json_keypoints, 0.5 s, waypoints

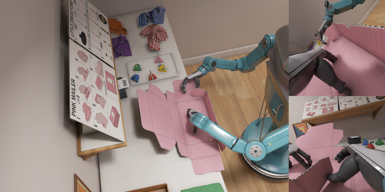R 587 -177 818, 29 78 -56, 95 -19 23, 51, tips 15 13 124, 21 79 125, 4 79 126. L 617 21 795, 14 -2 -99, 0 100 -2, 96, tips 14 11 123, 21 -102 126, 4 -100 125. Base. Camera 821 822 2213, 3 -59 -80, -98 12 -12
{"right": {"points": [552.3, -270.4, 885.6, 553.3, -170.7, 810.0, 620.7, -183.9, 826.6], "thumb": [15.0, 13.3, 124.5], "index": [20.8, 79.1, 125.2], "middle": [4.4, 78.8, 125.6]}, "left": {"points": [600.9, 23.2, 913.4, 617.1, 78.6, 793.2, 617.5, -37.4, 795.8], "thumb": [14.0, 10.9, 123.3], "index": [21.0, -101.5, 125.5], "middle": [4.0, -100.5, 124.8]}, "base": [0.0, 0.0, 0.000]}

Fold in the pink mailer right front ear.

{"right": {"points": [572.9, -202.3, 893.1, 555.8, -111.1, 809.6, 623.5, -112.0, 823.3], "thumb": [15.0, 15.4, 124.5], "index": [20.8, 79.3, 125.2], "middle": [4.4, 78.9, 125.7]}, "left": {"points": [602.0, 22.6, 896.4, 616.4, 79.7, 777.3, 616.7, -34.4, 777.3], "thumb": [15.1, 7.4, 124.4], "index": [21.5, -101.4, 125.6], "middle": [4.4, -101.5, 125.8]}, "base": [-0.1, 0.1, 0.000]}
